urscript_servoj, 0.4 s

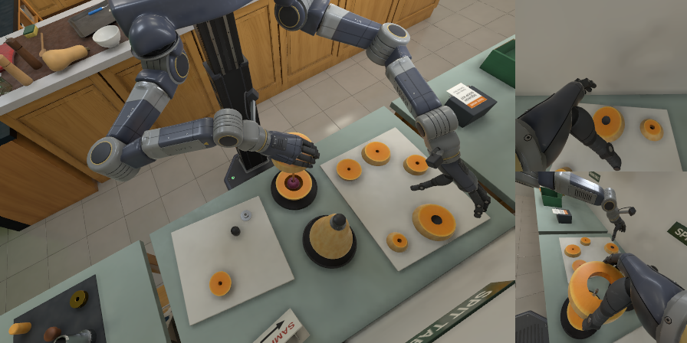R joints 44 81 -85 110 87 -53 22, 415 -1 267, -20 28 -94, 67 74 8, 96, tips 15 -21 119, 21 111 121, 4 113 121, -12 109 121, -28 106 101. L joints 39 72 -82 54 49 -46 59, 728 295 162, 21 -27 -94, -87 -48 -6, 96, tips 15 32 111, 21 -124 112, 4 -125 113, -12 -125 109, -29 -121 89. Torso joints 635. Base. Camera 757 -198 866, -48 11 -87, 45 88 -14
servoj([0.7667, 1.4099, -1.4832, 1.9176, 1.5162, -0.9201, 0.3874]) # right
rq_move(0) # right
set_thumb([0.015, -0.021, 0.119]) # right
set_index([0.021, 0.111, 0.121]) # right
set_middle([0.004, 0.113, 0.121]) # right
set_ring([-0.012, 0.109, 0.121]) # right
set_little([-0.028, 0.106, 0.101]) # right
servoj([0.6722, 1.2564, -1.4225, 0.9451, 0.8627, -0.7943, 1.0334]) # left
rq_move(0) # left
set_thumb([0.015, 0.032, 0.111]) # left
set_index([0.021, -0.124, 0.112]) # left
set_middle([0.004, -0.125, 0.113]) # left
set_ring([-0.012, -0.125, 0.109]) # left
set_little([-0.029, -0.121, 0.089]) # left
set_torso([0.635])
set_base([0.000, 0.000, 0.0000])

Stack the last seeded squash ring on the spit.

servoj([0.7677, 1.4108, -1.4823, 1.9197, 1.5168, -0.9205, 0.3887]) # right
set_thumb([0.012, -0.009, 0.122]) # right
set_index([0.021, 0.099, 0.124]) # right
set_middle([0.004, 0.107, 0.122]) # right
set_ring([-0.012, 0.103, 0.123]) # right
set_little([-0.028, 0.107, 0.100]) # right
servoj([0.4994, 1.1799, -1.3945, 0.6046, 0.7403, -0.6668, 1.1671]) # left
set_thumb([0.015, 0.031, 0.112]) # left
set_ring([-0.012, -0.126, 0.110]) # left
